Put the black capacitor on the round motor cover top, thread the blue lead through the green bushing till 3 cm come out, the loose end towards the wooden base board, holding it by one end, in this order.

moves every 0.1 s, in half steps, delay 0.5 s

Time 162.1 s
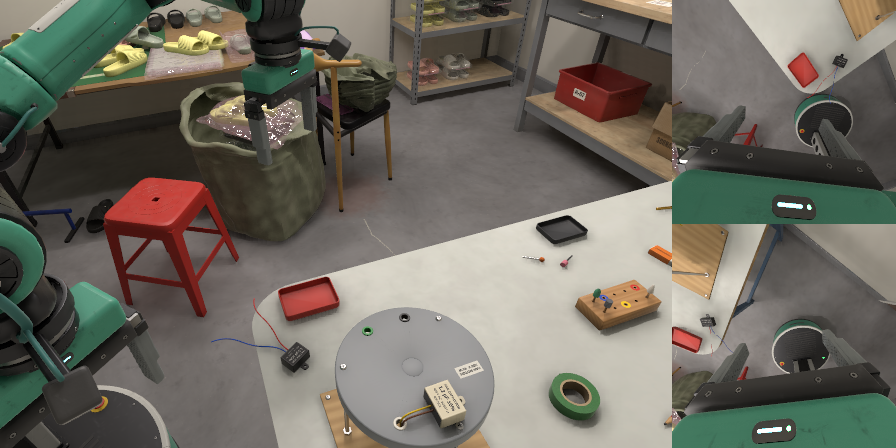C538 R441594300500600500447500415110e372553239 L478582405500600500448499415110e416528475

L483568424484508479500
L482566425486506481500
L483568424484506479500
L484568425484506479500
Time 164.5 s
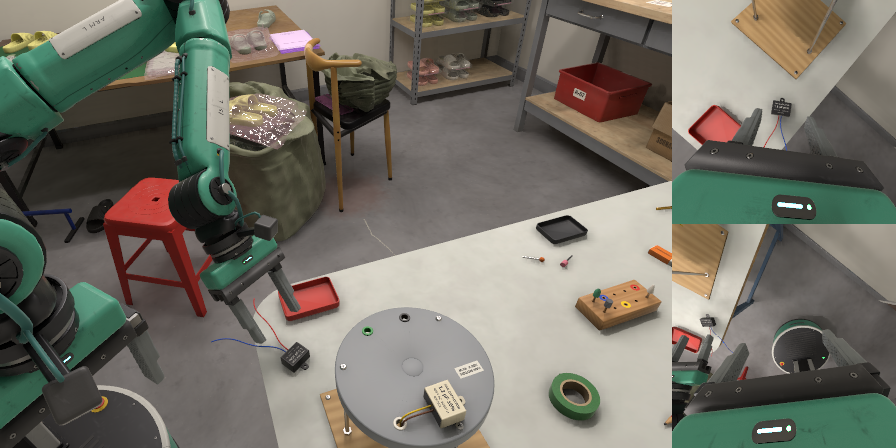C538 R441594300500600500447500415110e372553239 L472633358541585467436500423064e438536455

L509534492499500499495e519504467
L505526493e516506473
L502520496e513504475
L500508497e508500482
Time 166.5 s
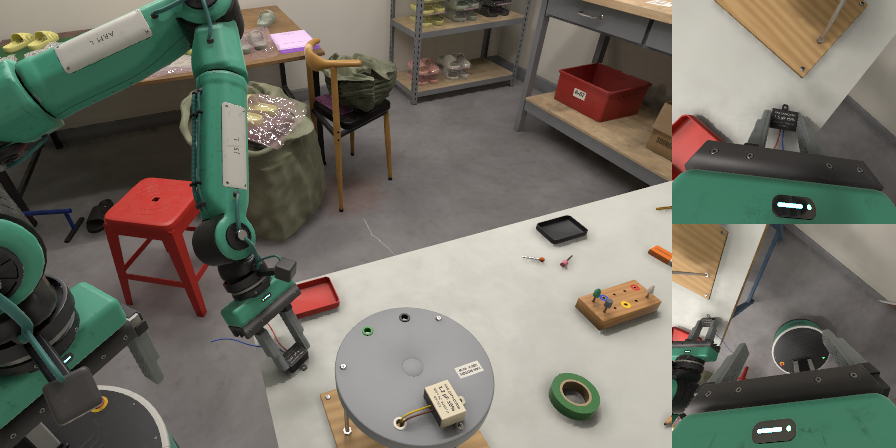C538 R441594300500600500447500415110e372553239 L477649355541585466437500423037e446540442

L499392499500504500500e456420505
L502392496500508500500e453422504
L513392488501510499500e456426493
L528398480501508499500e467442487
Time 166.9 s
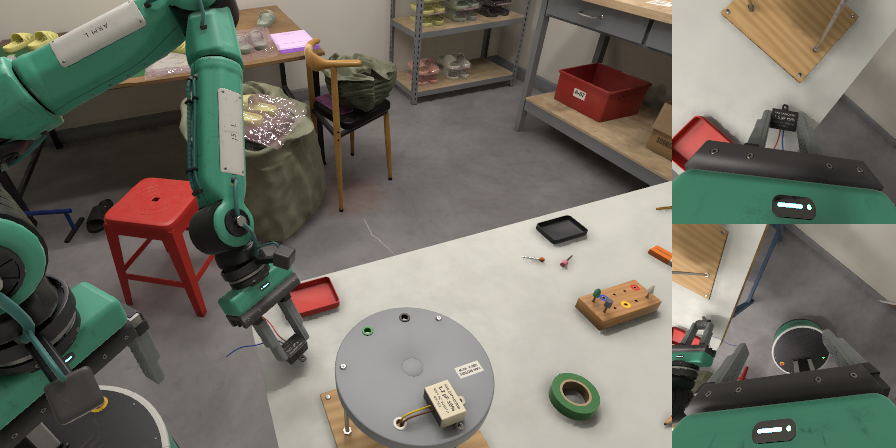C538 R441594300500600500447500415110e372553239 L477641355541585466436500423037e444536444

L549414467501508501500e489470478
L565432456500508500500
L578456449500510500500
L585476445500510500500
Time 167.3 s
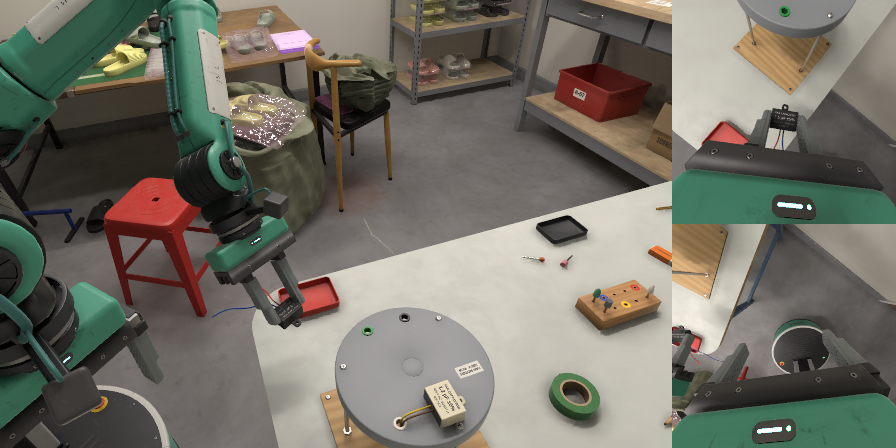C538 R441594300500600500447500415110e372553239 L478618354539585464433500426037e434519446

L588490443499508499500
L585498443499508499500
L581502447500508497500
L577506451500508497500
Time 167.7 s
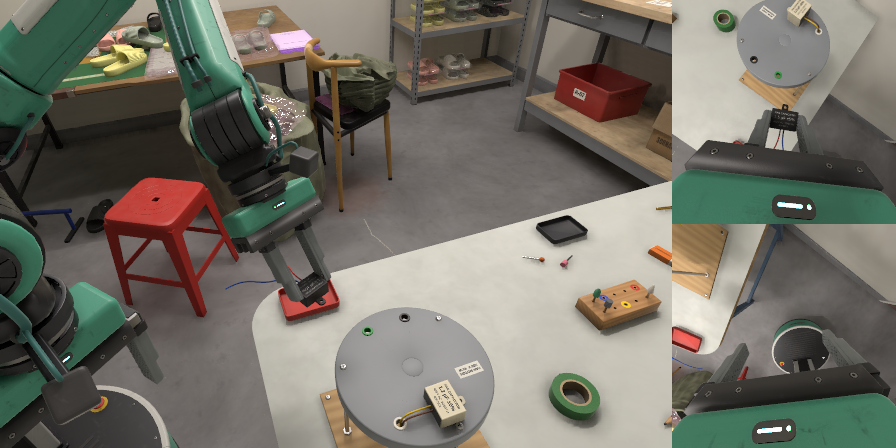C538 R441594300500600500447500415110e372553239 L489601347537585462428500430037e431511442

L563510457499506499500
L550516466499504499500
L531522481
L513524491
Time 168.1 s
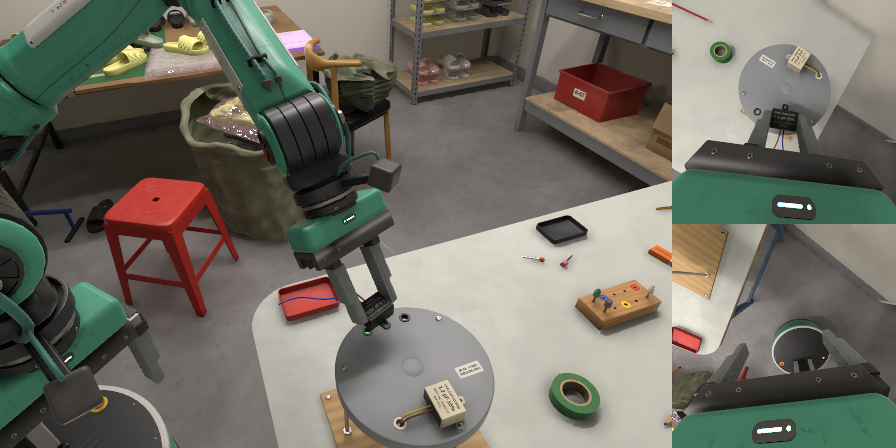C538 R441594300500600500447500415110e372553239 L509600334533585460423500436037e441519431

L502514496
hold
hold
hold
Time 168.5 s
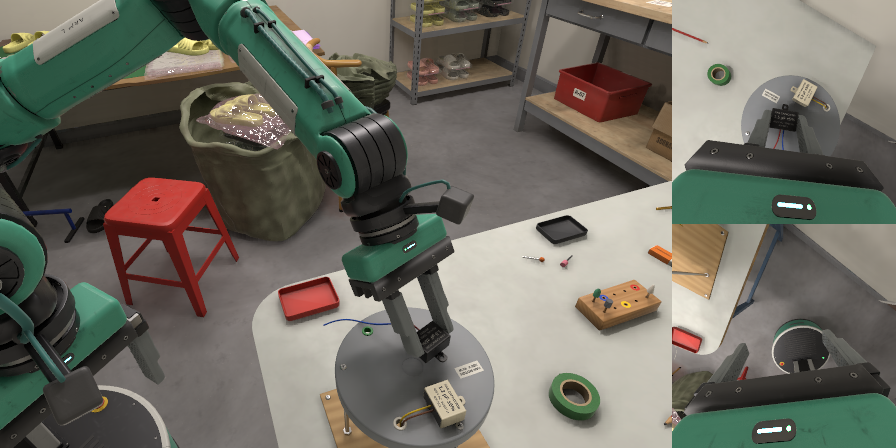C538 R441594300500600500447500415110e372553239 L522603326532585458421500439037e448528420

hold
hold
hold
hold
L497498500
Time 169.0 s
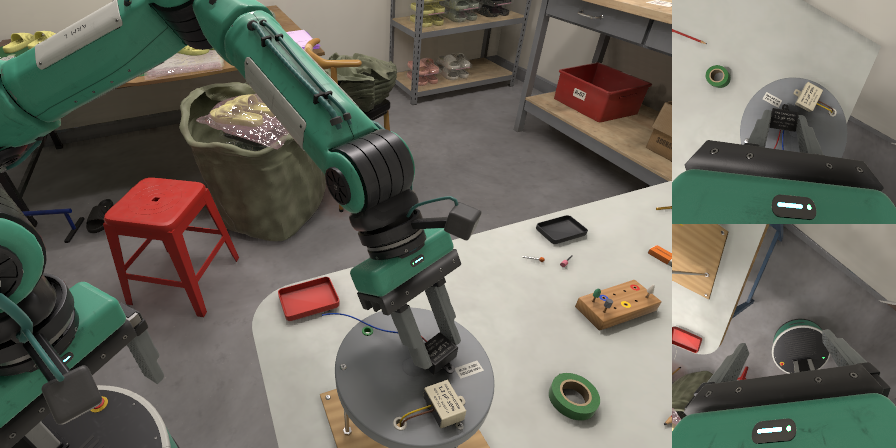C538 R441594300500600500447500415110e372553239 L523606325532585458421500439037e450530417

L499502499
L500506497
L497508497
L496508498
L497510500
L497510500
L497496500
hold
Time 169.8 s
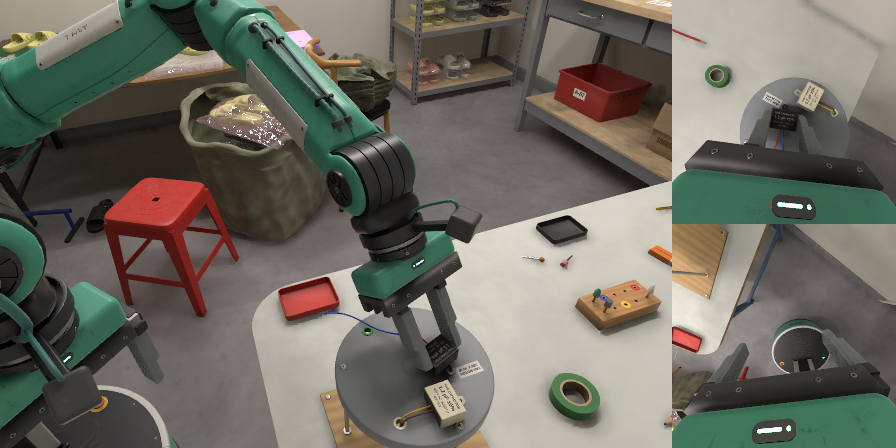C538 R441594300500600500447500415110e372553239 L524607325532585458421500439037e450531417

hold
hold
hold
hold
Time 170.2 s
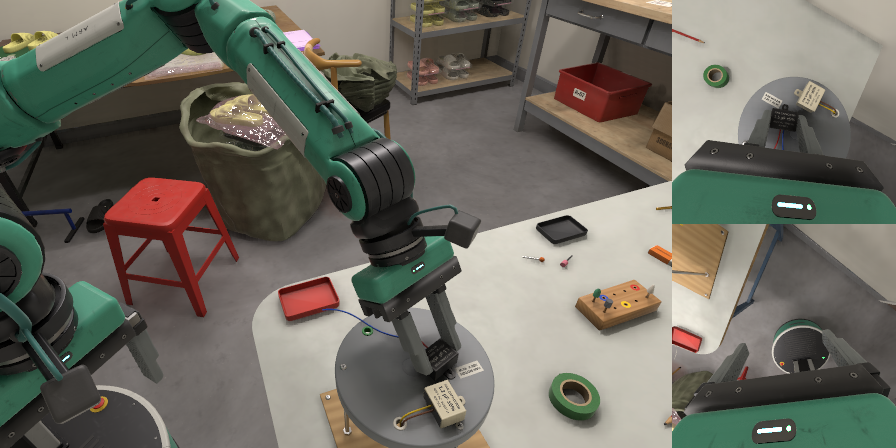C538 R441594300500600500447500415110e372553239 L524608325533584458421500439037e450532417

L497498500500500500515
hold
hold
hold
hold
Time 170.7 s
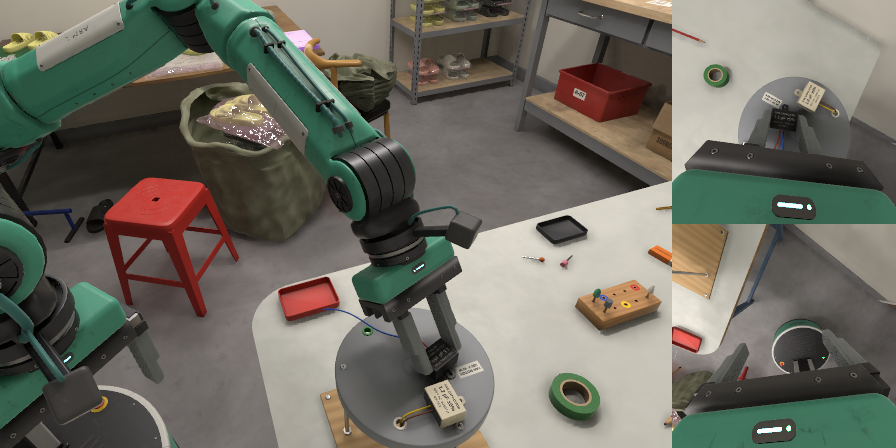C538 R441594300500600500447500415110e372553239 L524608325532585458421500439037e450532417

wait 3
L494490502
L487470509
L479458516503498503500
L469466519508494509500
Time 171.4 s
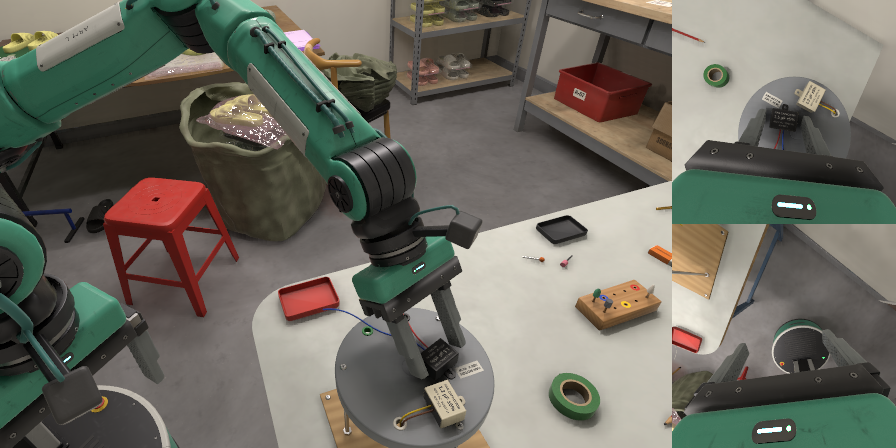C538 R441594300500600500447500415110e372553239 L524608325532585458421500439052e450532417

L465482521513490515495
L466496519519488521500
L468502518521486524500
L468504515521486524495
L468502515521486524500
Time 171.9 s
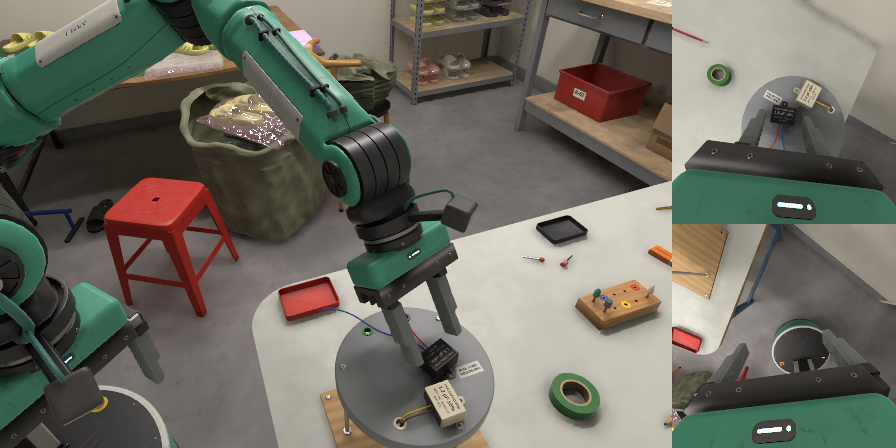C538 R441594300500600500447500415110e372553239 L522604327532585459421500438052e449529419

L466504516521486524500e508508464
L466504516521484524500e512518468
L469504517521484524500e516528473
L468502518521486524500e518536476
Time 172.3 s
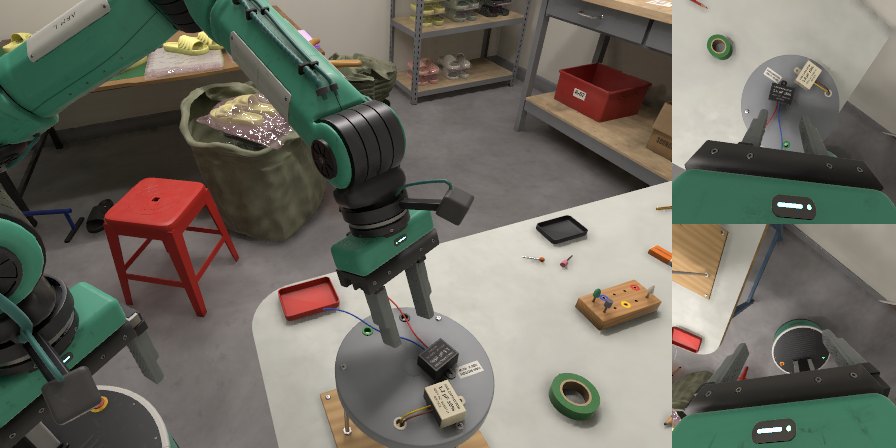C538 R441594300500600500447500415110e372553239 L515602331522594472427497432047e447524417

L466502516521486524497e521544479
L472500514519486521500e518542481
L483500507
hold
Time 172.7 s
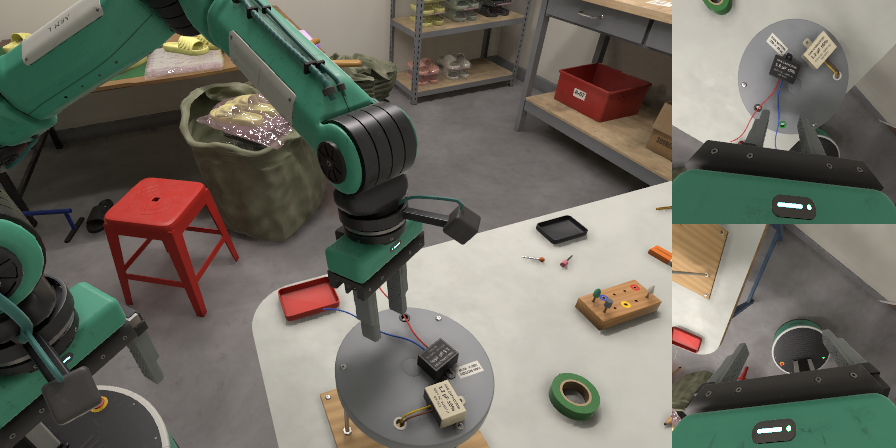C538 R441594300500600500447500415110e372553239 L508603335507599489436496423042e448525411

hold
hold
hold
hold
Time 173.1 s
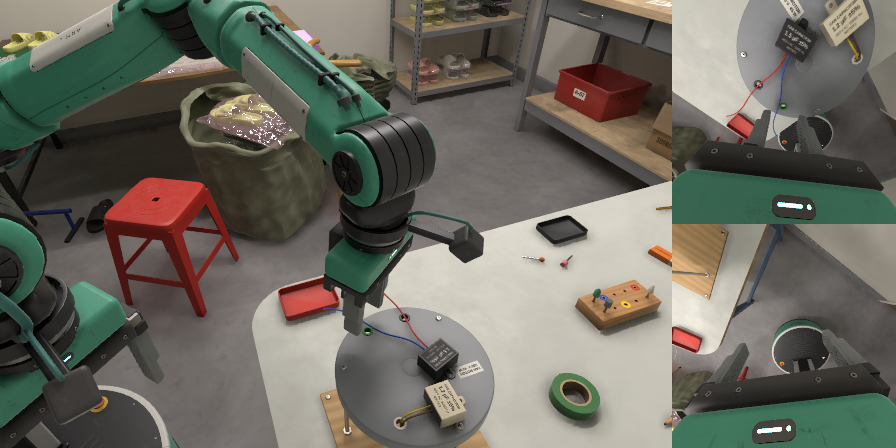C538 R441594300500600500447500415110e372553239 L502604338489599504445498416039e451532408

hold
L491508514505502506487
L483522526511502512500
L483530529512502511500
L486530523511502509494
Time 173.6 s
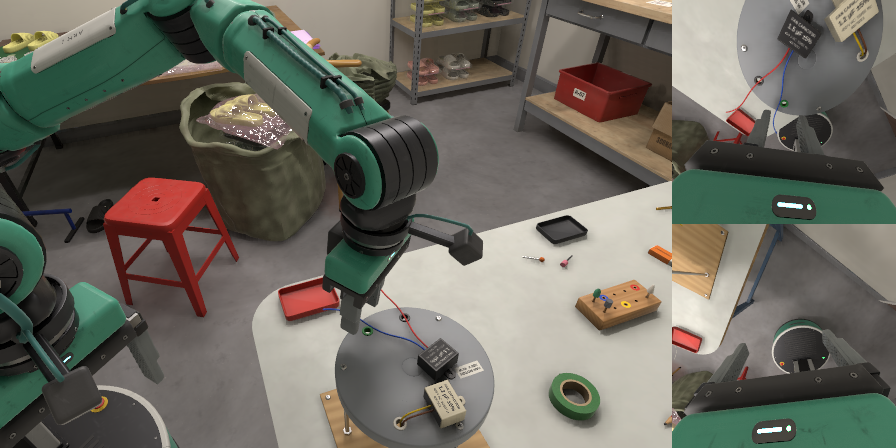C538 R441594300500600500447500415110e372553239 L502604339488599505446498416039e451532408

L491526514505502506500
L494520505
hold
L497502500
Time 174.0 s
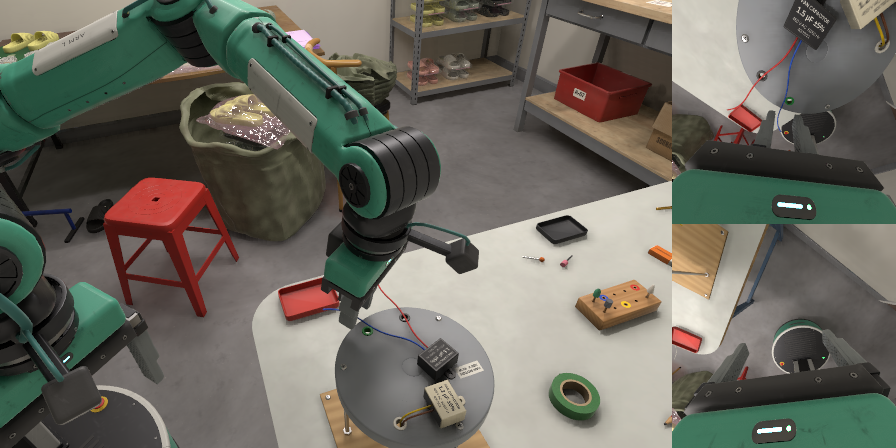C538 R441594300500600500447500415110e372553239 L500608342483598510445499416026e452534408

L497498500500500500480
hold
hold
hold
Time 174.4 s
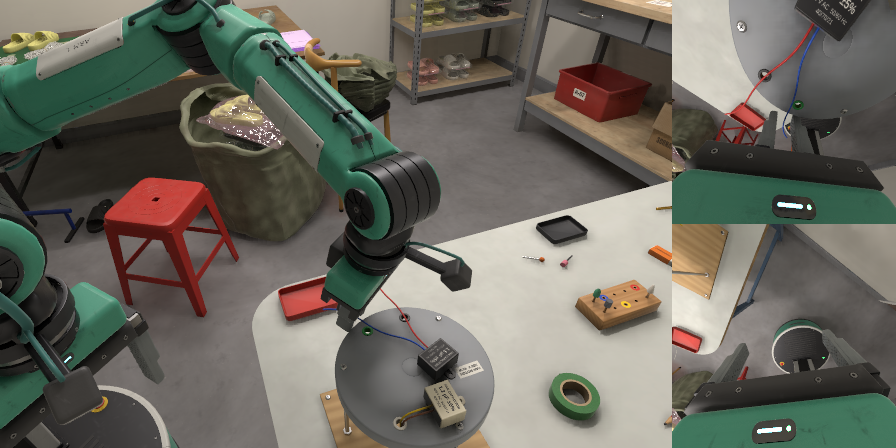C538 R441594300500600500447500415110e372553239 L499613345480597514444500417020e453536408

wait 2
L499490496494500487500
L502484493487500474500
L502480496484502466500
L502480496484502466500
L503482495482502468500
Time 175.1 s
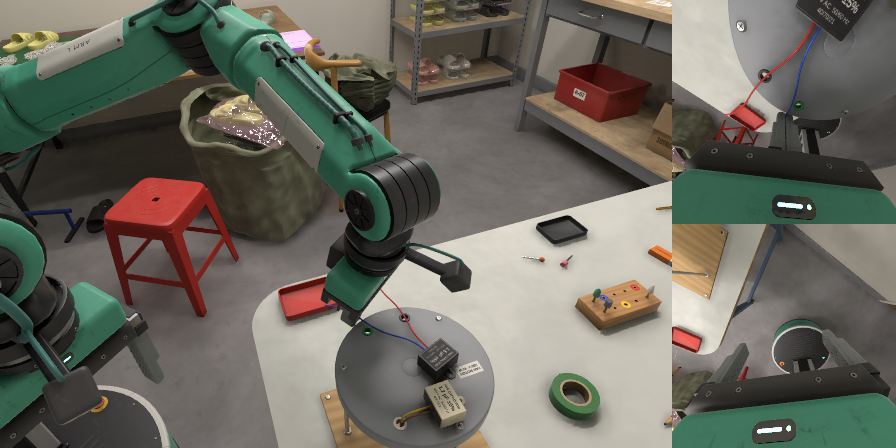C538 R441594300500600500447500415110e372553239 L499613345479597513444500417000e453537408

L503482492483502469500
L503482492483502469500
L503480492482502468500
L505482493482502468500
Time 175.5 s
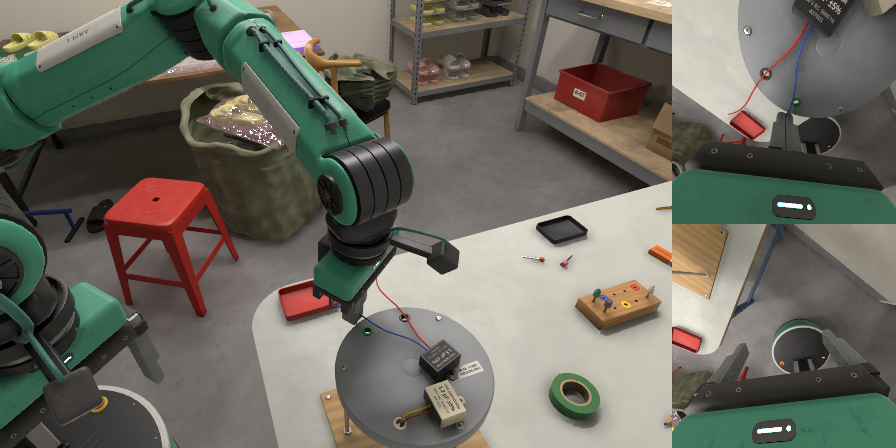C538 R441594300500600500447500415110e372553239 L500611344495600506444502417000e451532415

L503482492482500468500
L503482492485500468500
L505482490485502468500
L506484489483502469500
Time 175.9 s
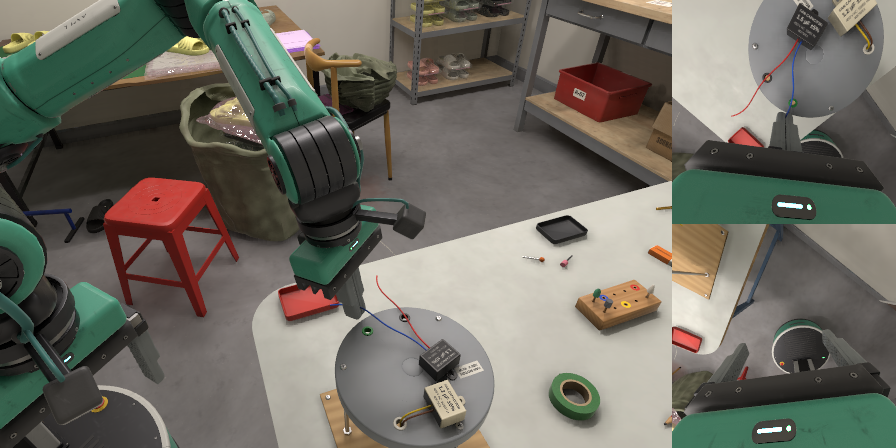C538 R441594300500600500447500415110e372553239 L501608343519598493444505417000e447528425

L506486489483502469500
L505488488482502468500
L506488486482502468500
L506490486484502466500
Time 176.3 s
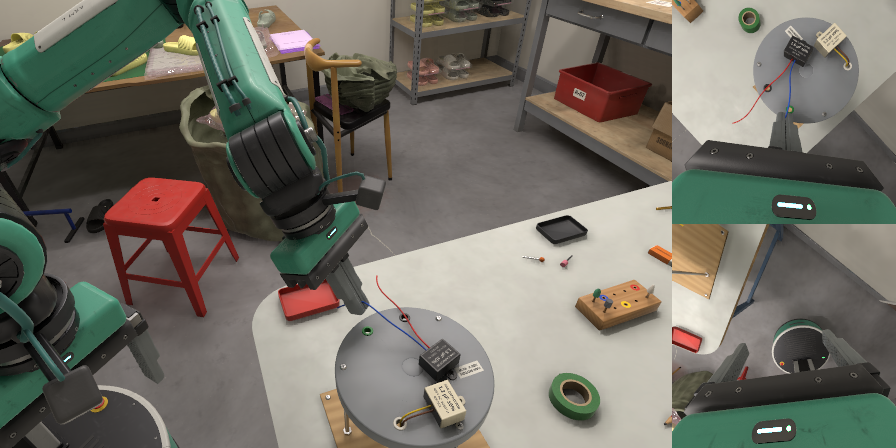C538 R441594300500600500447500415110e372553239 L503604341542589481445508417000e444525432

L508490485484502466500
L508492485482502468500e514536504
L508494488485502471500e513528496
L502494490491502481500e509518495
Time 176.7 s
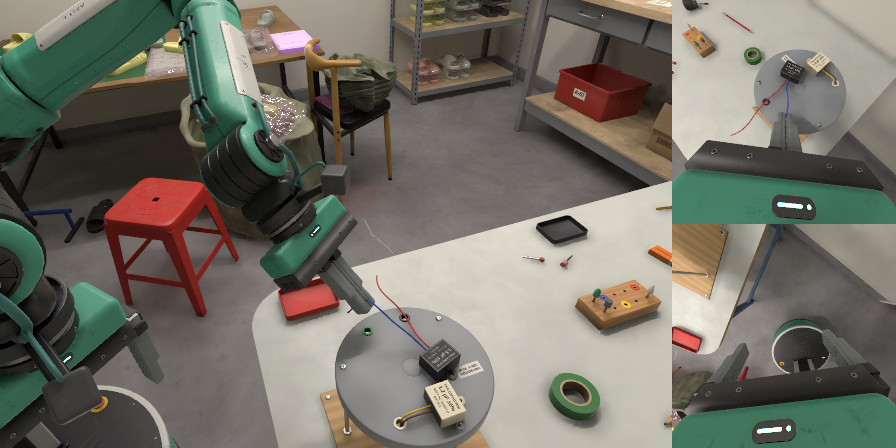C538 R441594300500600500447500415110e372553239 L505602339561573470446511416000e443526436

L499496496496500493500e505508493
hold
hold
hold
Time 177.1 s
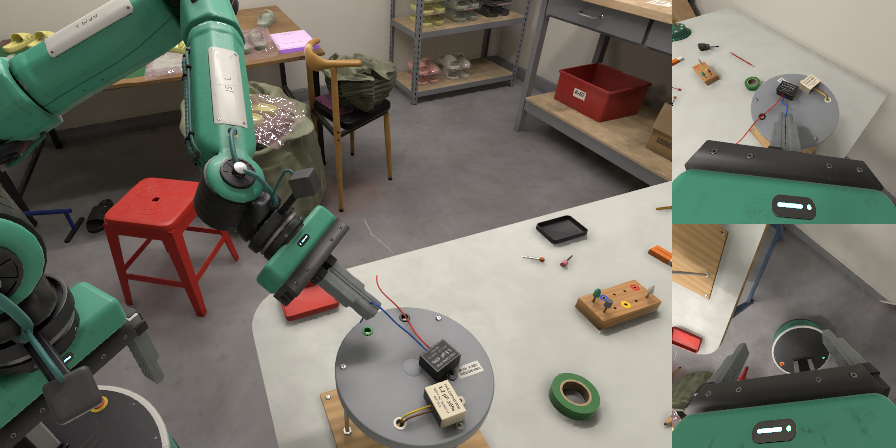C538 R441594300500600500447500415110e372553239 L507600336576553462448513415000e445533439

hold
L500502500e503498492
L501506501e502494487
L499506501e501490486
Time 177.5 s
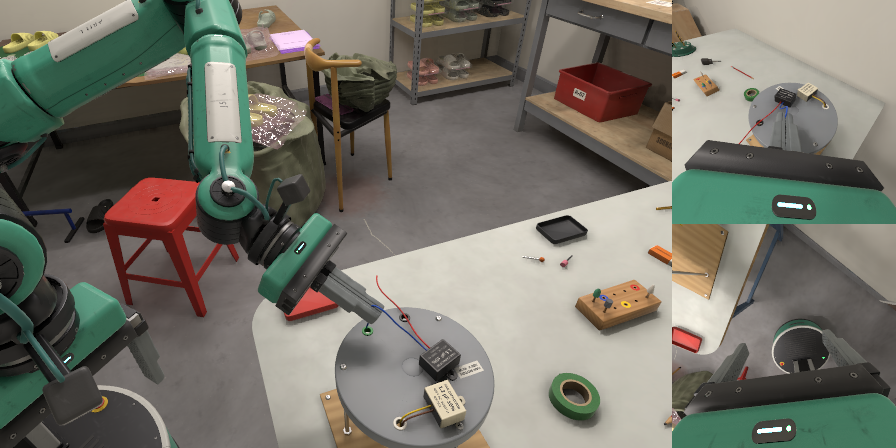C538 R441594300500600500447500415110e372553239 L508600335580544459449514415000e446535439

L497506500e502492487
L497506500e503496489
L494508500
L494510500
L494510500
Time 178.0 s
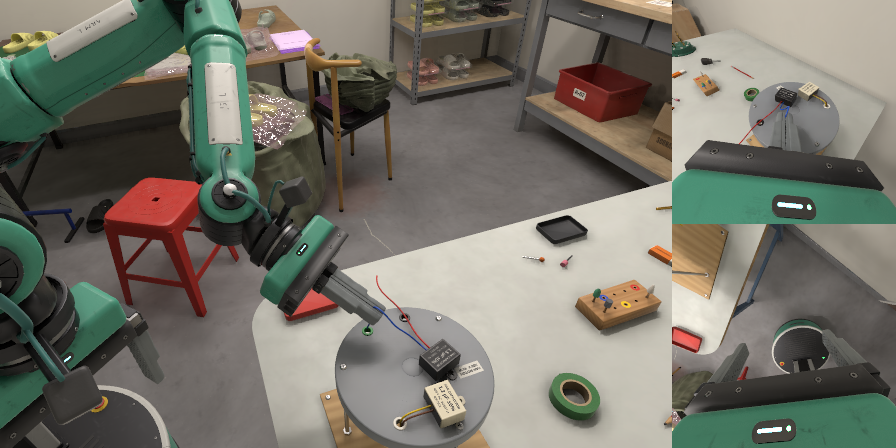C538 R441594300500600500447500415110e372553239 L508601335580544459449514415000e446534438

L496510501
L494512502
L494510502
L494508502500500500512
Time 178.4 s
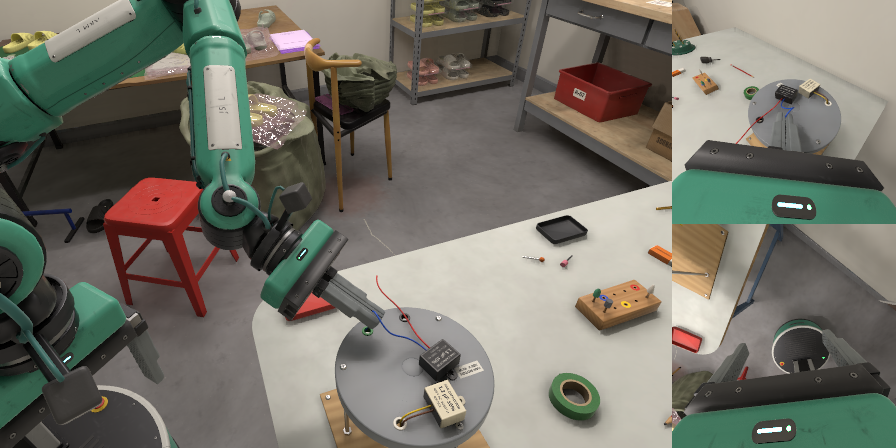C538 R441594300500600500447500415110e372553239 L508603335580544459449514415000e446533437

hold
hold
hold
L497498500500500500524
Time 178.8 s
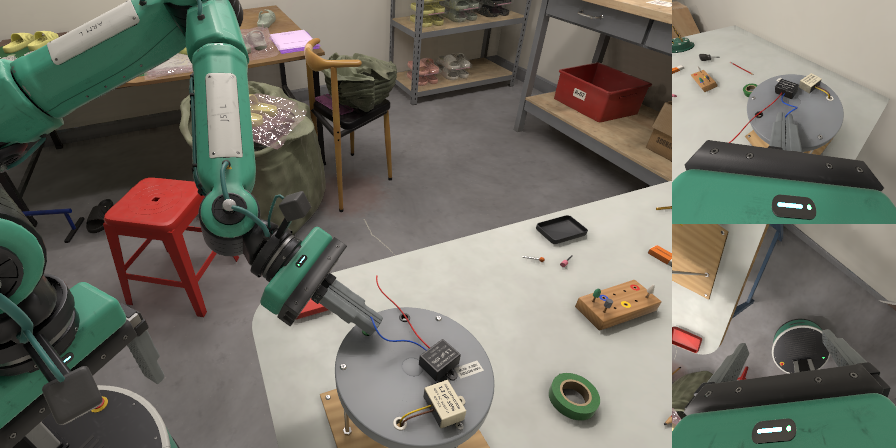C538 R441594300500600500447500415110e372553239 L507606335580544459449514415000e446535437

L497496500
L497494500
hold
hold
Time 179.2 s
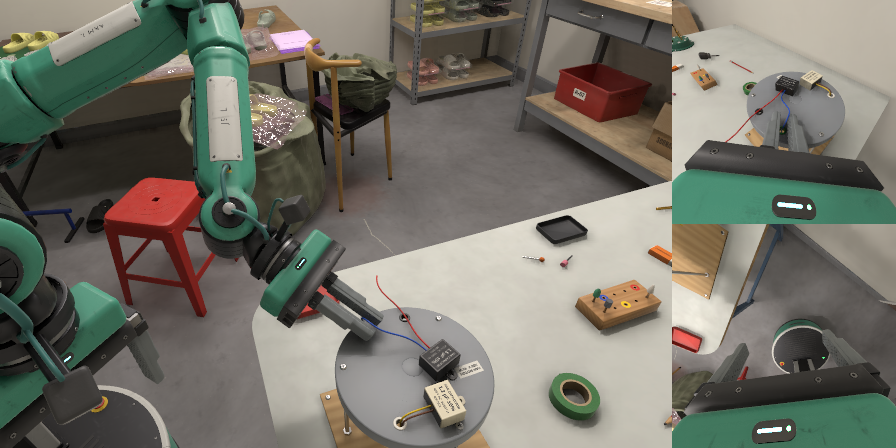C538 R441594300500600500447500415110e372553239 L507607336580544459449514415012e447536437

hold
L483496507493500493487e500504506
L468496515487500488500e498510515
L459498520484500485500e499518517
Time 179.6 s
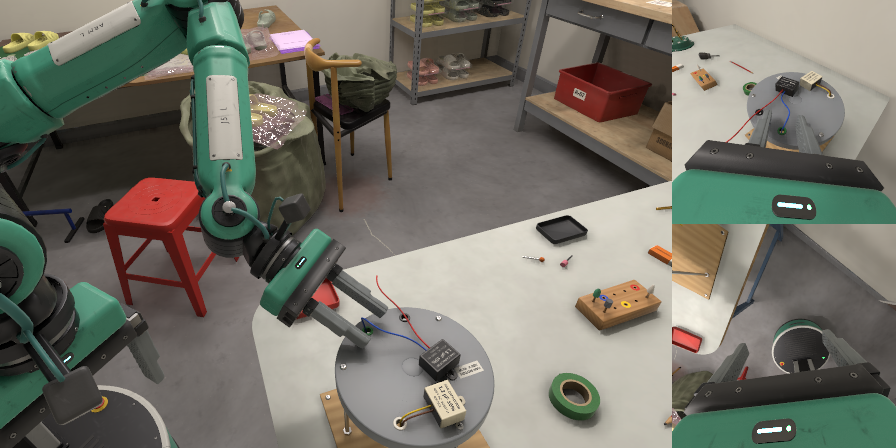C538 R441594300500600500447500415110e372553239 L507607336580544459449513415036e447536437

L459500520481500482500e501518516
L468514515480500483500e507524502
L478530509480500483500e517532483
L489540502483498483500e525534465
L497542497483498483500e527526446
